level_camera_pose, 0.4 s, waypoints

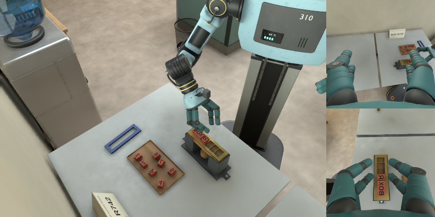R 115 681 511, 43 72 -55, -79 0 -61, 32, tips 19 -24 131, 19 24 131, -19 24 131, -19 -24 131. L 369 410 349, -69 61 -40, -51 -1 86, 112, tips 19 66 131, 19 -66 131, -19 -66 131, -19 66 131. Base. Camera 882, -4 75 66, 100 6 0
R529670378543572445421500439032t500500500i500500500m500500500r500500500 L592603337431561460449499586112t500500500i500500500m500500500r500500500 B500500500

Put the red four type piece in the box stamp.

R529670378543571444421500438032m500501500r500499500 L593602337 B512483530
